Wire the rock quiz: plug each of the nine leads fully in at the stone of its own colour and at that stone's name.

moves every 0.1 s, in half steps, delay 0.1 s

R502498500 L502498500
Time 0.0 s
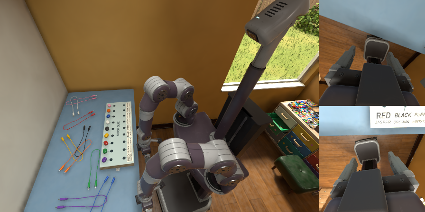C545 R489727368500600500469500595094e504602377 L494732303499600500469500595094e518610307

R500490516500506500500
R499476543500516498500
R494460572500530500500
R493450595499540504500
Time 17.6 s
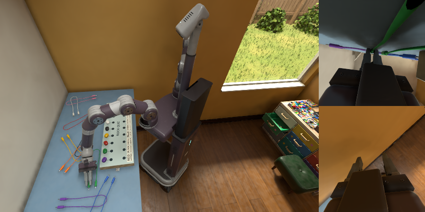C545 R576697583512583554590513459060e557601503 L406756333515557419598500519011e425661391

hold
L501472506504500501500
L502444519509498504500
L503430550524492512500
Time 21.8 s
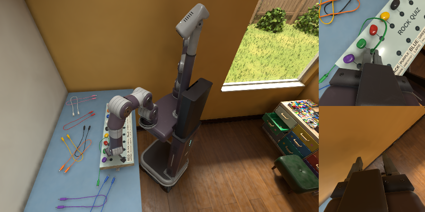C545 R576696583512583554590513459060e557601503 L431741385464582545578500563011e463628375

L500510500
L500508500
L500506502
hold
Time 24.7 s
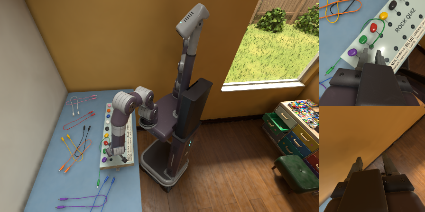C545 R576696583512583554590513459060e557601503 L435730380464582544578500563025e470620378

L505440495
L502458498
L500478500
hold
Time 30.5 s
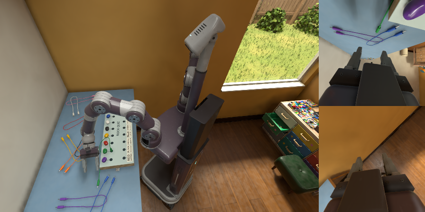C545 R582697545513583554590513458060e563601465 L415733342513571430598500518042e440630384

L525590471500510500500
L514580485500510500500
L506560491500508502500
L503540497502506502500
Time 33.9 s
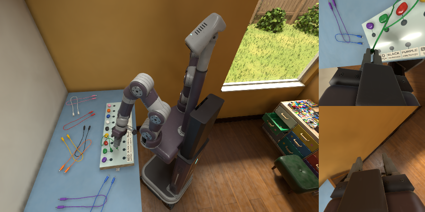C545 R583697545513583554590513458060e563601465 L445719384472590468531541586011e488605387

L497496596522470531500e500506529
L498500602521470533500e492508543
L497502608521470535500e489514561
L497504614525466536500e491520576
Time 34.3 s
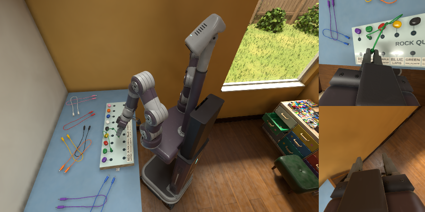C545 R583697545513583554590513458060e563601464 L444718405457586472502532595011e487607397

L500504621526464539500
L501510623526464541500
L503522617525464542500
L503550589523470536500
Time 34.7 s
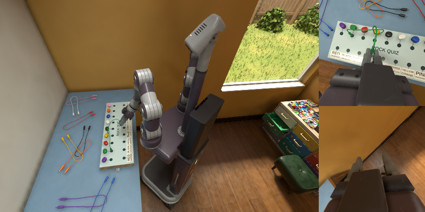C545 R582697545513583554590513458060e563601464 L444720427443577472474515595011e487612411

L504576558517480524500
L502578527512490513500
L500560508505496505500
L500532500
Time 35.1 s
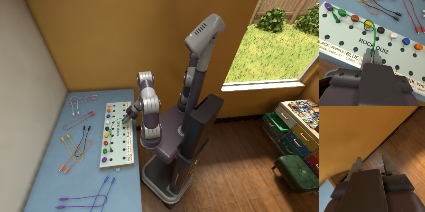C545 R582697545513583554590513458060e563601465 L445735437435570471460501591011e488630430

hold
hold
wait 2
L498500498
L497500497
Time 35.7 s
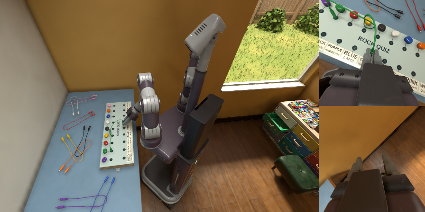C545 R582697545513583554590513458060e563601465 L445737438435571471460500592011e488631431

hold
hold
hold
L503510497502500498500
L503520495503500497500
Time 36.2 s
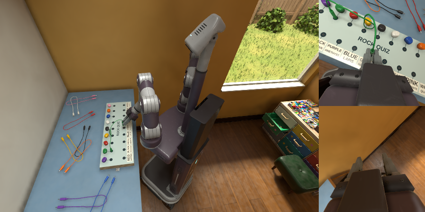C545 R582697545513583554590513458060e563601465 L445737437435571471460500592011e488632431

L501520496503500497500
L500514498
L500512498
L500510498
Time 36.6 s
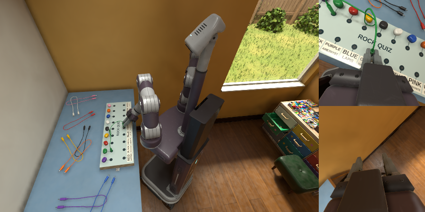C545 R582697545513583554590513458060e563601465 L445741437437572472460500591011e487634432

L500510498
L500510498
hold
hold
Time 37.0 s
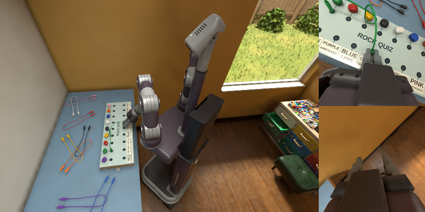C545 R583697545512583554590513458060e563601465 L445743437436572472460500592011e487636433

hold
L498510498
L500518500
L500522500
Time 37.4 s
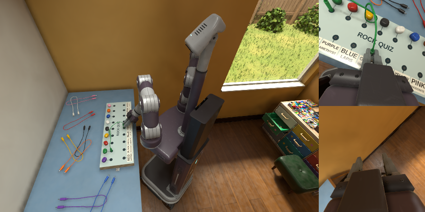C545 R583697545512583554590513458060e563601465 L445744437436572472459500591011e487637434

L498524500
L498518498
hold
hold
L498508498
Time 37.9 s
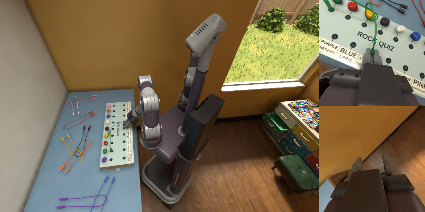C545 R583697545512583554590514458060e563601465 L445745437435570471459500591011e487638435

L498500498
L498498498
hold
hold
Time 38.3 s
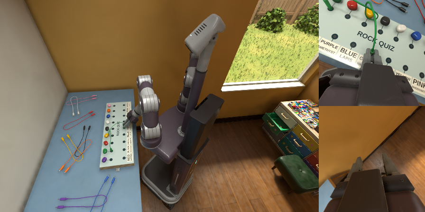C545 R582697545513583554590513458060e563601464 L445745437437572472460500592011e487637434

L498498498500500500514
hold
hold
hold
L502494500502502500500
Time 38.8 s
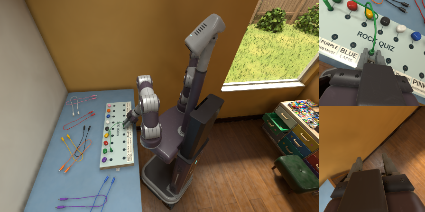C545 R582697545513583554590513458060e563601465 L445745437437572472460500591025e487637434

L515474505508506502500
L528448510512514503500
L529420506509522496500
L522408495503532486500
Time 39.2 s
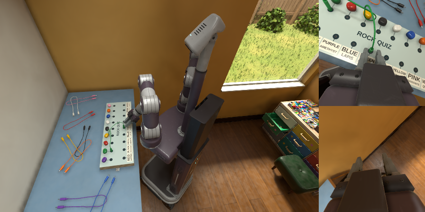C545 R582697545513584554590513458060e563601465 L448739439435573479464495593025e490632430

L500424471486540479500
L480450451471546473500
L465470435465546472500
L458482423465544472505
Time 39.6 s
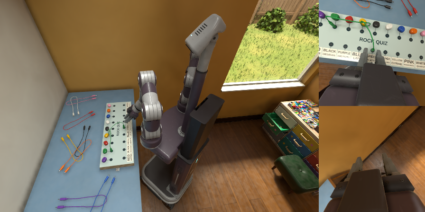C545 R583697545512583554590513458060e563601465 L448723432443582491496508600025e489613408

L451490414467538472500
L450494409471534473506
L449498407475530474500
L449500407479528475505
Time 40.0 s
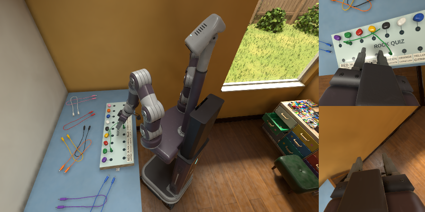C545 R582697545512583554590513458060e563601465 L440722417455589487523525594036e484608401

L448500409485526476500
L450500411488526479504
L451500414491526484500e462498461
L455500418493526486505e470504461
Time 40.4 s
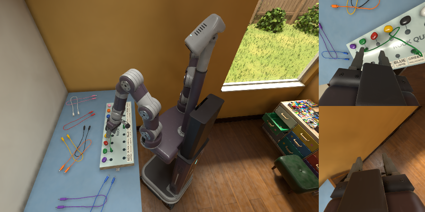C545 R582697545512583554590513458060e563601465 L428722397469594485549529583045e472605392

L458500421494528490500
L458500423495530495505
L454500420495534497500
L451502417494538501504
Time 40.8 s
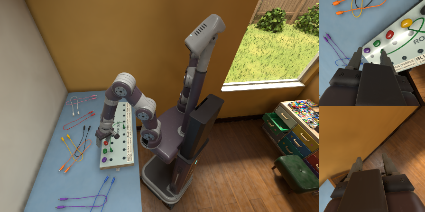C545 R582697545512583554590513458060e563601465 L419723381473595488566528570055e465606383

L453506418493542505500
L456508423490542508500
L459510427488540510500
L462512430486540509500
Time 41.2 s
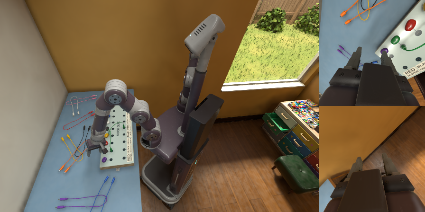C545 R582696545513583554590513458060e563601465 L410725364467594492583533546059e460610374

L459514425483546513500
L453516418478552516500
L450516413469558518500
Re500498500 L450516411465562519500e512566464
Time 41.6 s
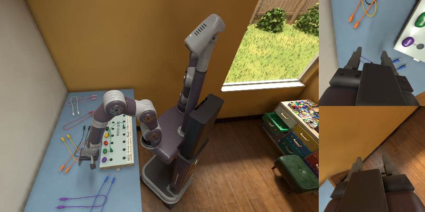C545 R582697545513583554590513458060e563601465 L401729349456590494589544510059e461620365

Re500496500 L452516412461562520500e512568464
L453514414457560519500
L455512418454558521500
L458510421453558520500
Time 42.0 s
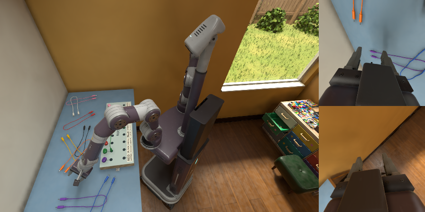C545 R582696545513583554590513458060e563601465 L390732331442581492576551459059e462634358

L460510423449556519500
L461508428449552517500
L465508435449550517500
L468510442448548515500
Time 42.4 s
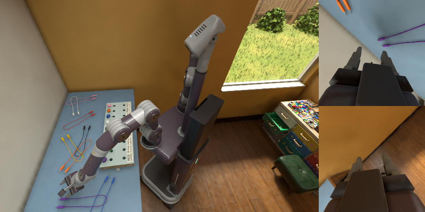C545 R582696545512583554590513458060e563601465 L383734318430571492549540423059e463646353

Re500498500 L473514447448546515500e496566471
Re500496500 L475516454449544515500e494562470
L483522466461532512500
L491526477476520507500
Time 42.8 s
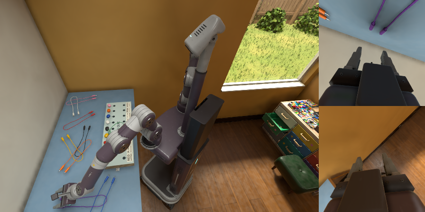C545 R582696545512583554590513458060e563601465 L376738306420559494513508401059e461661346

L496520491487510503500
hold
hold
hold
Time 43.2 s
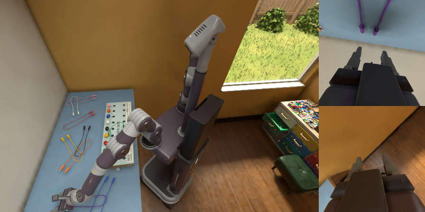C545 R582696545513583554590513458060e563601465 L375742304418557495506500400059e461665345

hold
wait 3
L504518499500500500469
L507540497
L505552497500502500500
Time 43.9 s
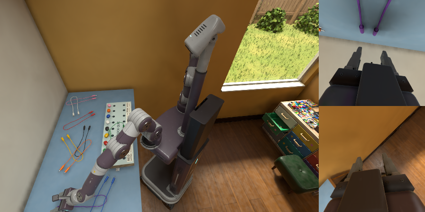C545 R582697545513583554590513458060e563601465 L376744304418557495507500400030e461668344

L502550498
L502540500
L502526502
L502516500
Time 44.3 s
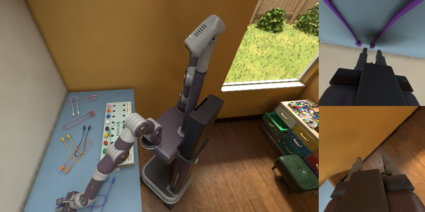C545 R582696545513583554590513458060e563601465 L376754303418557495506500400028e460675342

L502512500
L500508500
L500506502
L500508502
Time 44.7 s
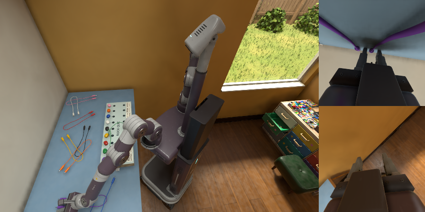C545 R583697545512583554590513458060e563601465 L376756303418557495506500400028e460677342

hold
hold
L500504502500500498472
L500502502
hold
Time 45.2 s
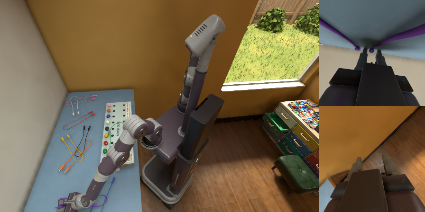C545 R583697545512583554590513458060e563601465 L376756303418557495506500400012e460677342

hold
hold
hold
L501478504510490502500
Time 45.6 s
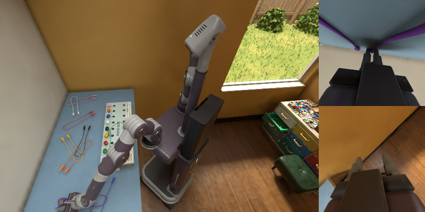C545 R582696545513583554590513458060e563601465 L376756303418557495506500400012e460677342

L505458507523478507500
Re500498500 L510452508538464513500e511456515
Re499500504 L514462511548452515500e504454511
Re500500502 L516472512553446518500e497454512
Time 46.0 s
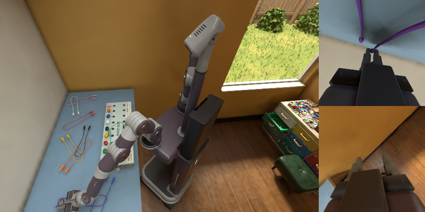C545 R582696545513583554590513458060e563601465 L378749304416553490524521405012e461668345

Re500502500 L516478512555446518500e495458511
Re500504498 L516478510553446518500e497462516
Re500504498 L515476507554446516500e496462518
Re501502496 L517476508553446518500e498462520
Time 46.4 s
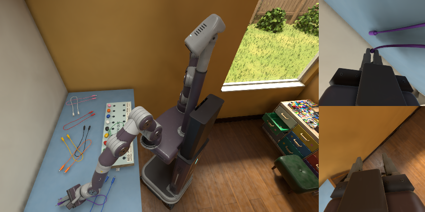C545 R582696545513583554590513458060e563601465 L381744306416549477551558437012e461660348

L517474508553446518500
L517474506551444519500
Re500502500 L518474504551442519500e495464523
L518474502549442521500e497466522
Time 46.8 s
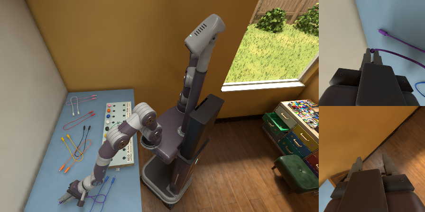C545 R582696545513583554590513458060e563601465 L384739307420549465558579480012e461654352

Re500500502 L518474500548442525500e499468524
L521474498545442528500
L521474498543440530500
L521474498540440531500
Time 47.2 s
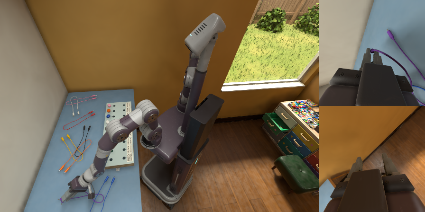C545 R582696545513583554590513458060e563601465 L389734307430550449535586537012e461646358

L521474496537440535500
L524474495535442538500
L523474497534442540500
L523476497534442540500
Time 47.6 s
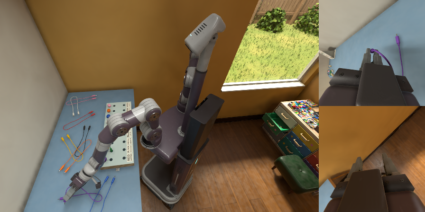C545 R582696545513583554590513458060e563601465 L394729307442550435491575566012e462642363

L523478499534442542500
L522480501533442544500
L524480503533444544500
L523484509533444544500e507486516
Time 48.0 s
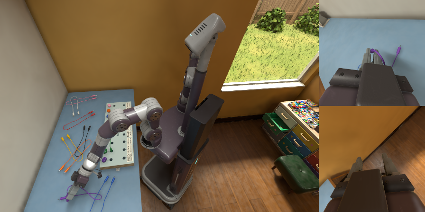C545 R582696545513583554590513458060e563601465 L399724307455551427442546567012e462639366

Re502498502 L522486511533444544500e507488516
L521488515534442542500e507490514
L520490519534442542500e503484513
L522494523534442542500
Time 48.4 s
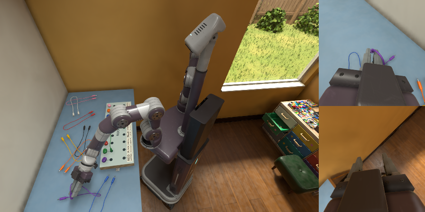C545 R582697545513583554590513458060e563601465 L403722310469557424410508542012e464636370

L523494526534442540500
L525498534535442538500
L527498543535444538500
L535498563530456529500
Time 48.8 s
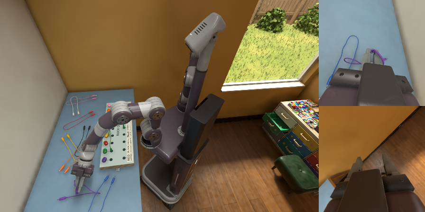C545 R582697545513583554590513458060e563601465 L408721315480567428403477506012e464633371

L547498586525474518500
L552498606516500503500
L555498614508522490500
L556498619504538482500
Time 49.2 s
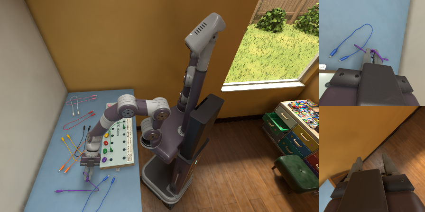C545 R583697545513583554590513458060e563601465 L418721335481576438408464484012e474624379

L556500619503546478500
L556504619501552476500
L553514614499552475500
L539546591496544472500
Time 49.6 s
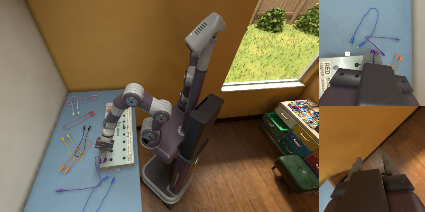C545 R582697545513583554590513458060e563601465 L429721360473580446404478515012e479615386

L523576564492534470500
L509580535494522472500
L501564515496512481500
L498534502498506491500
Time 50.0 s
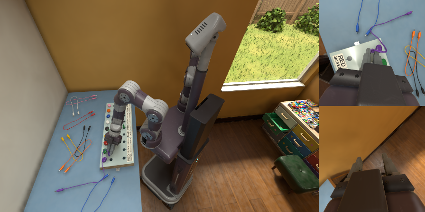C545 R582697545513583554590513458060e563601465 L433734372478582447406497534012e467623394

hold
L502500500
hold
hold
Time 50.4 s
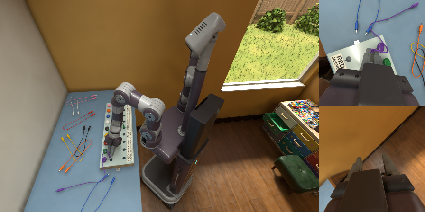C545 R582697545513583554590513458060e563601465 L433737372479582447407500536012e466625395

L499508496
L502516492500500498500
L501518494
L500514498
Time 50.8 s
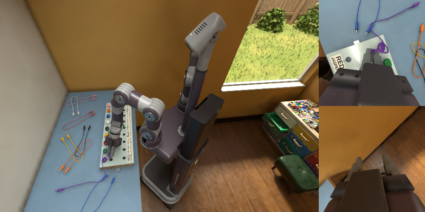C545 R582697545513583554590513458060e563601465 L433739371480582447407500536012e464627395

L500512500
L502510500
L502510498
L500508498
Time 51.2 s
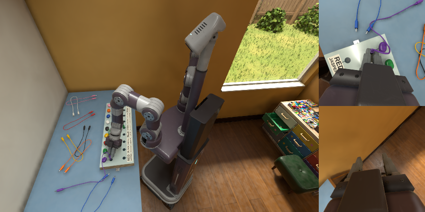C545 R582697545513583554590513458060e563601465 L433742371480582447407500536012e463629395

L500506500
hold
hold
hold
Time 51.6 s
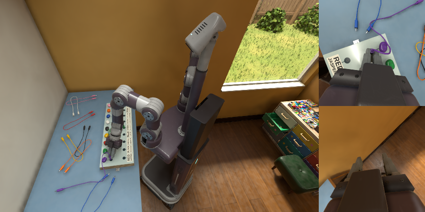C545 R582697545512583554590513458060e563601465 L433743371479582446407500536012e463629396

L500512500
L502520500
L502524500
L500524500
L500520500
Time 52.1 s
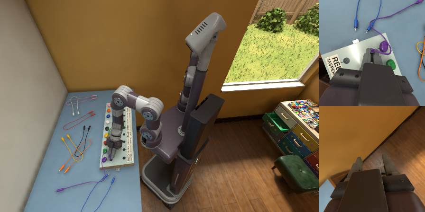C545 R583697545512583554590513458060e563601465 L433745371478581445407500536012e462632397

hold
hold
L500506500
L502498500
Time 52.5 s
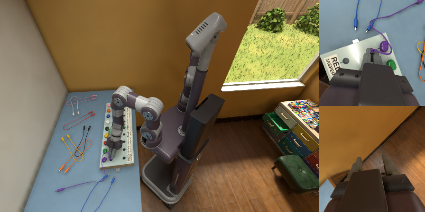C545 R583697545512583554590513458060e563601465 L433745371478581445407500536012e462632397

L502496500
hold
hold
L502496500500500500513
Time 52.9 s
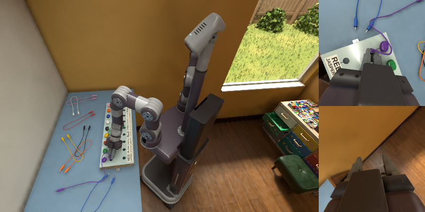C545 R582696545513583554590513458060e563601465 L433745371479582447407500536012e462631396

hold
hold
hold
L500496502
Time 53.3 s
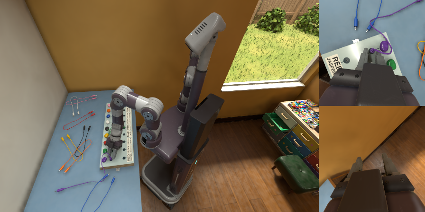C545 R582697545513583554590513458060e563601465 L434745371479582447407500536025e462631396

L503474513
L509446524500498502500
Re500502500 L507416524505492505500e542428497
Re500504500 L500402516512486511500e545412481
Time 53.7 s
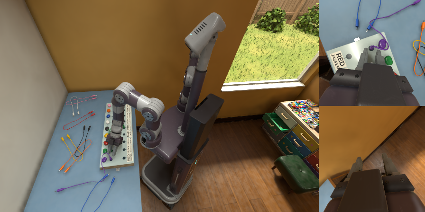C545 R582697545513583554590513458060e563601465 L435734375479582447406498534025e468622396

L480418496524472520500
L459446474535458528507
L438470456540452533500
L428484447539452535514
